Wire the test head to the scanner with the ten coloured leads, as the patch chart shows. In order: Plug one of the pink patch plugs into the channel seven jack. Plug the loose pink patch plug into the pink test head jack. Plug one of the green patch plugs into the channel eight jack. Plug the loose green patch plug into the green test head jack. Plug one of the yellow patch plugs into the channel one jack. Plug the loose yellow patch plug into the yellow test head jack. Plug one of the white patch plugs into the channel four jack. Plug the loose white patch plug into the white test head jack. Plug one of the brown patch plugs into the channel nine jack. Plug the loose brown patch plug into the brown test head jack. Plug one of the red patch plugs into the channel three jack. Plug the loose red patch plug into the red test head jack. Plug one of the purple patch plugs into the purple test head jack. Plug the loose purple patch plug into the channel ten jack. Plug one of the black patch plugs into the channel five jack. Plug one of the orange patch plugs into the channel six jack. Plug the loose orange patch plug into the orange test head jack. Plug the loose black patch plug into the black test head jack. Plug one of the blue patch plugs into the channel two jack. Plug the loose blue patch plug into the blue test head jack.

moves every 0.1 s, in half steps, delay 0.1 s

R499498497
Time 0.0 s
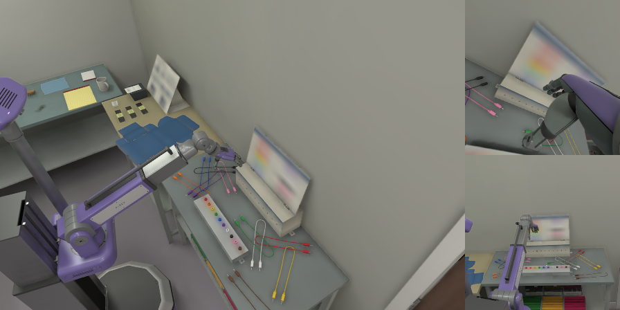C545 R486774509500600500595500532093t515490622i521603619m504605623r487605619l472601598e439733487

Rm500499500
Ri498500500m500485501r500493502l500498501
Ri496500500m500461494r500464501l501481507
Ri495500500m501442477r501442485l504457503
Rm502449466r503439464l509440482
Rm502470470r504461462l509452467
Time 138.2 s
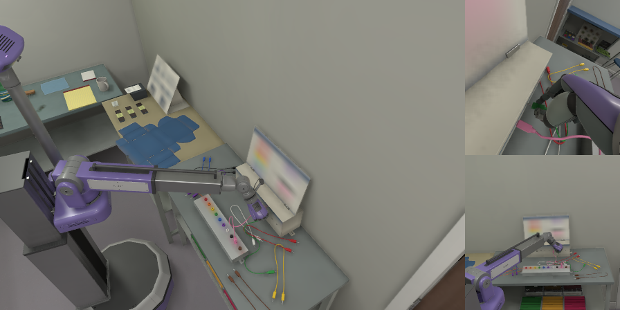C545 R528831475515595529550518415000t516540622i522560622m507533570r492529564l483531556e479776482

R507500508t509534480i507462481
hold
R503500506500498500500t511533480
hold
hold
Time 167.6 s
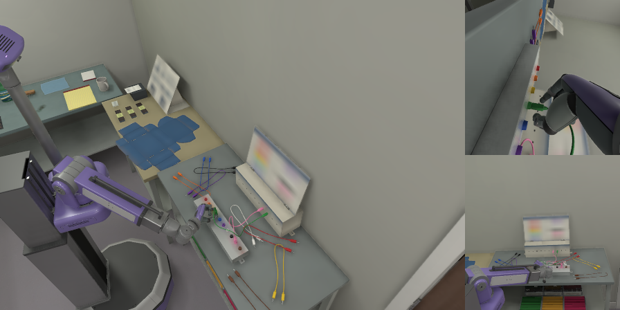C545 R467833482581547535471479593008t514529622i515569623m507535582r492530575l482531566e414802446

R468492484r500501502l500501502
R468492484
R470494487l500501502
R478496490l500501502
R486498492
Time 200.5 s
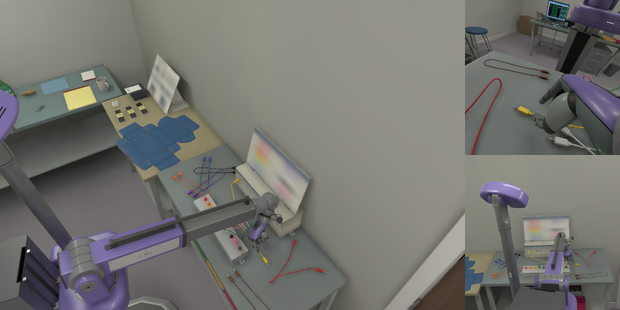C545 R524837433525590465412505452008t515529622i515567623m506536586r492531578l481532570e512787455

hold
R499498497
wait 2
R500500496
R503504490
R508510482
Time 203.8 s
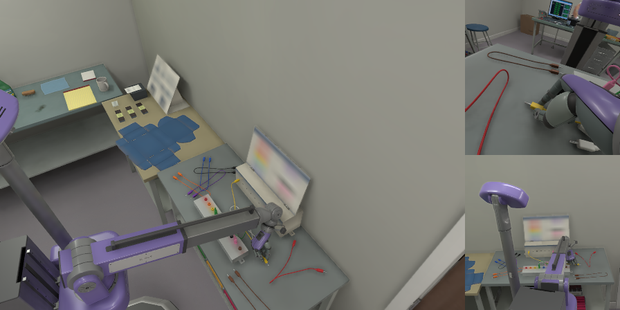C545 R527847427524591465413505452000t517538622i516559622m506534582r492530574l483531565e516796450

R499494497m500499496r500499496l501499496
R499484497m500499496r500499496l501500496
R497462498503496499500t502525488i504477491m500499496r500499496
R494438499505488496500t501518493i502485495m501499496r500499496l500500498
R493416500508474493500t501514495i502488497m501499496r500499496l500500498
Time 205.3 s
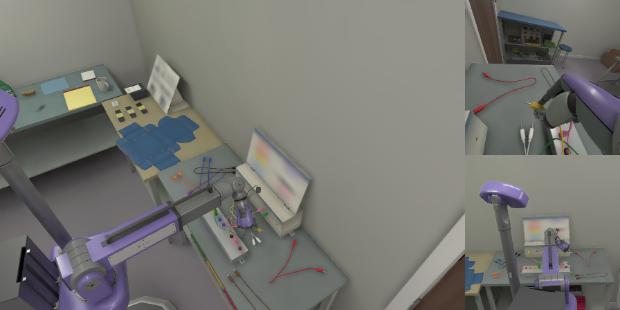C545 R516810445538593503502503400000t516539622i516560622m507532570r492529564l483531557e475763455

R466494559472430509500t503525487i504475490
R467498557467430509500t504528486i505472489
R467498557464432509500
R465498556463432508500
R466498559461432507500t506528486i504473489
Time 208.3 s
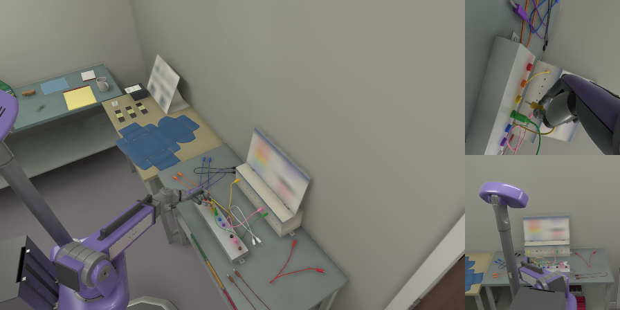C545 R462826493583541462542500591000t517538623i516560622m507532570r492529564l483531556e401793464

hold
R500504500496500502500
R500508500491500504500
R500510500
R501508498
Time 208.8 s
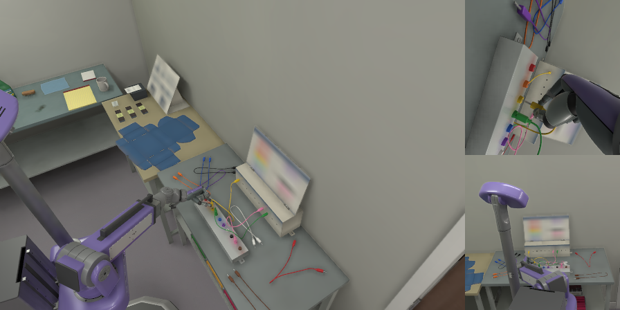C545 R462827493582541460542504591000t517538623i516560622m507532570r492529564l483531556e402793465

R501508498
R499510497
R499510497
R499510497
R501508498t501516493i502487496
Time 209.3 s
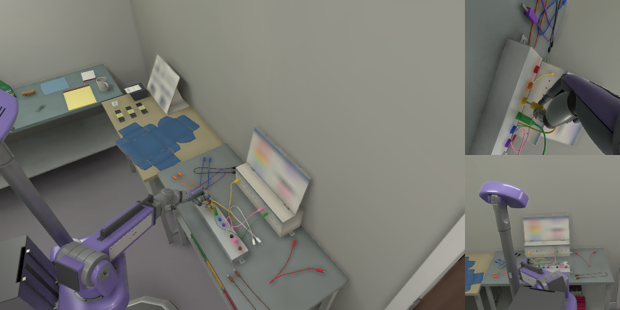C545 R462830493582541460542504591000t517538623i516560622m507532570r492529564l483531556e402795465

R501498498t502519492i502484495
R501496498t503521491i503480494
hold
hold
hold
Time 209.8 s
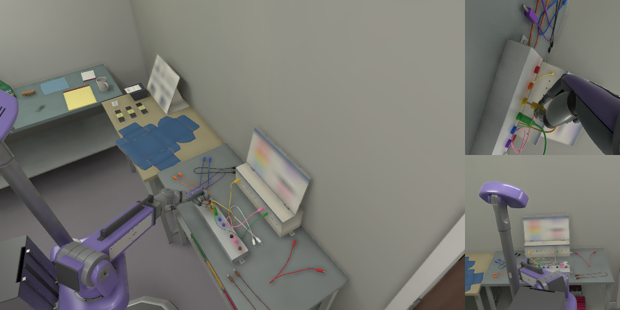C545 R462830493582541460542504591000t516539622i516560622m507532570r492529564l483531556e402795465

hold
R501500498t503522490
R501502498503500499500t505531483i506471488r500500499l500500502
R502506497505500499500t506539476i508463481
R500508496509500496500t507540473i509461478l501500501
R501510494510500494500
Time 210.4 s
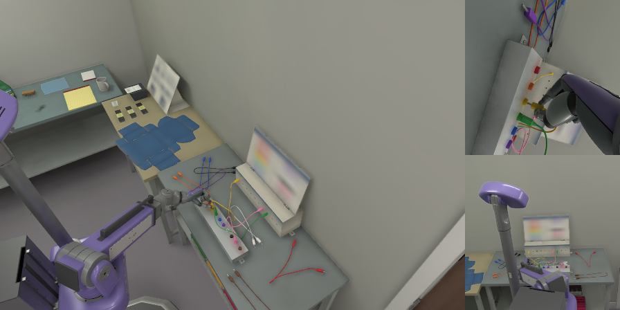C545 R462830493582541461542502591000t516539622i516559622m507532570r492529564l483531557e402796465

R501512494513500494500i509460478
R501514494513500494500
R501514494515500495500
R503514495515500495500
R503516495513500494500t510537475
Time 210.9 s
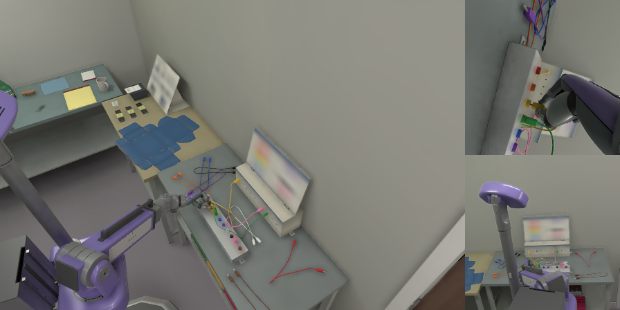C545 R462832492585540466541489590000t514541621i516561622m507532570r493529564l483531556e400800462

R504518493512500495500
R504518493508500498500t509536476
R506518494507500500500
R505514496
R504514493
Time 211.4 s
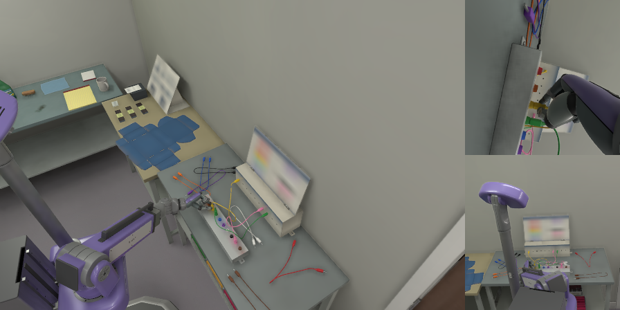C545 R462834492587540470540479589000t511544620i516563622m507533570r493529564l483531556e400805460

hold
R505512496
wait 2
R506506497t505518491i504475492
R506502497t501500500i500499500r500501500l501500500
R506498497t500499500i500501500r500499500l501500500
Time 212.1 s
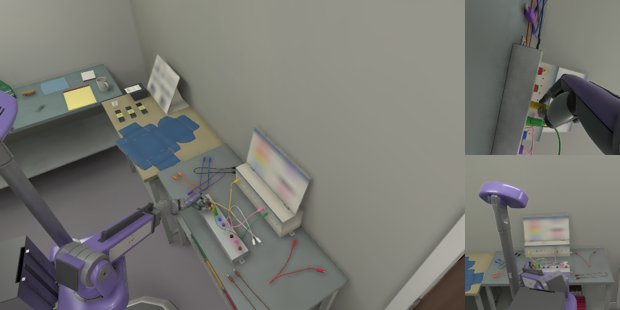C545 R462834492587540470540479589000t510544620i515564622m507533570r493529564l483531556e400805460

R506496497i500501500r500499500l500500501
Rt500500499r500500499l499500500
Rt500500499i500501500l499500500
Rt500496500i500505500m500500501r500501500l500500501
Rt502489501i500507500m500500503r499501506l501500505
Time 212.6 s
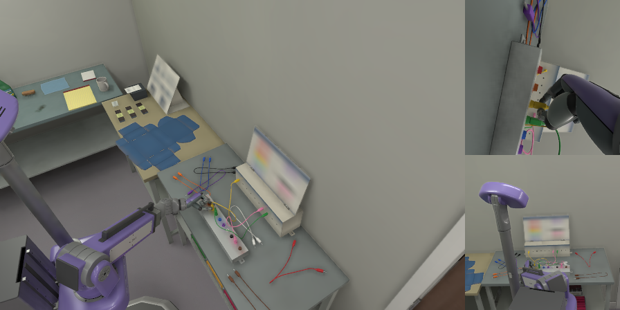C545 R462834491586540470541480589000t511542620i515566623m507533570r493529563l482531556e400804460

Rt504486502i500505500m500502510l500500509
Rt503490502i499501500m500501507r499501510l500500508
R498498499t502496501i500498500m499503511r499501507l500501507
R489496503i500497500r499502506
R478490506503502499500i500497500m499502507r500501503l500502504
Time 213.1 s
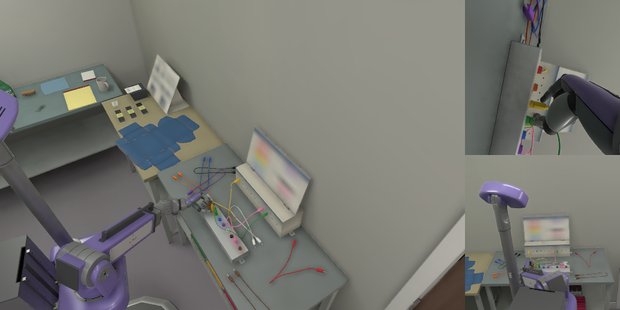C545 R462834491586540470541480589009t514529622i515571623m507534581r492530575l482531566e400804460

R464476509509504501500i500497500r500501502l500501502
R463458508519508504500i500497500m500501502l500501502
R485442498536518509500r500500501
R512432486550530513500l500500502
R534434478561540515500
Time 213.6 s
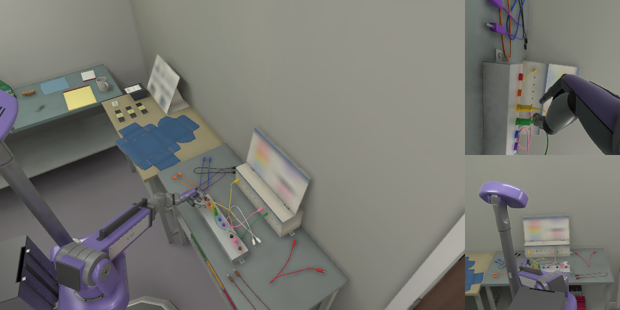C545 R456825493582549470550466580008t514529622i515567623m506536587r491531578l482532569e395798462

R541442477564542514500
R545454475564544514500
R546460473562546513500
R547468472560548512500
R549474471561550510500
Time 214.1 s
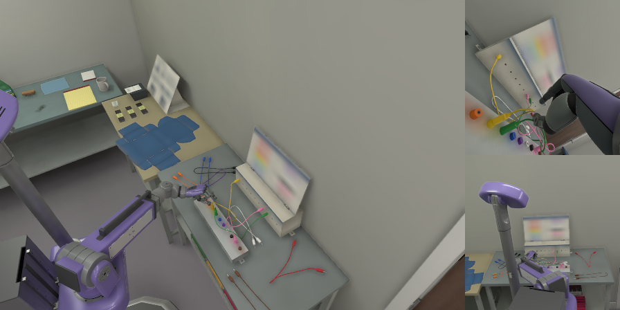C545 R466813487563574477577443529008t514529622i515567623m506536587r491531579l482532570e402785465

R549480471559552509500
R549484471558554508500
R547488472556556507500
R547492472554558506500
R548496470553560505500
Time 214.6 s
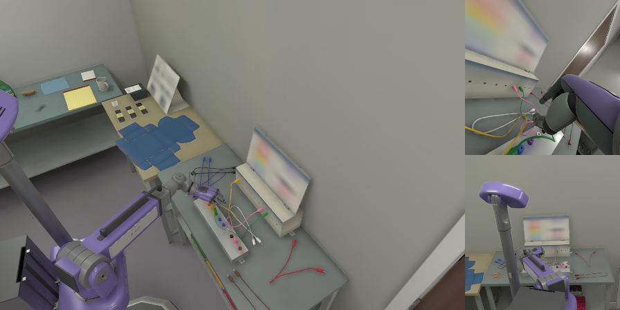C545 R478810481549587493579452462008t514529622i515567623m506536587r491531579l482532570e416776469

R547496472552560502500
R548498470550562501500
R548500470546564501500
R547504472541566501500
R547508472541570501500
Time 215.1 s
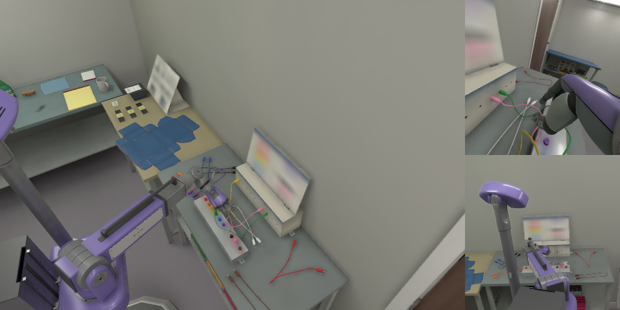C545 R490810474547588505544482412008t514529622i515567623m506536587r491531579l482532570e434770473

R547512472537570500500
R548516473532572500500
R549524475527572502500
R549530475524574502500
R546540476519574504500
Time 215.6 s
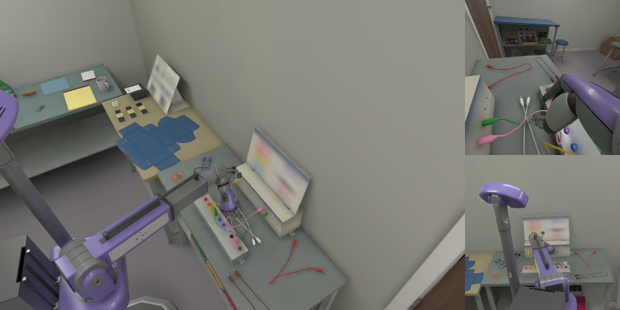C545 R502815468550587500484510402008t514529622i515567623m506536587r491531579l482532570e458768477

R545550478513574505500
R545560478505572507500
R544566477501566510500
R539566476499554509500
R530562476498538508500
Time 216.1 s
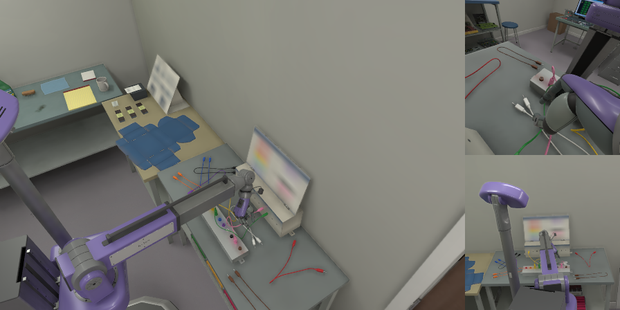C545 R513830462539590478429514431008t514529622i515567623m506536587r491531579l482532570e488777479

R518546481498520503500
R512532484
R503514490500500500500
R500504496
hold
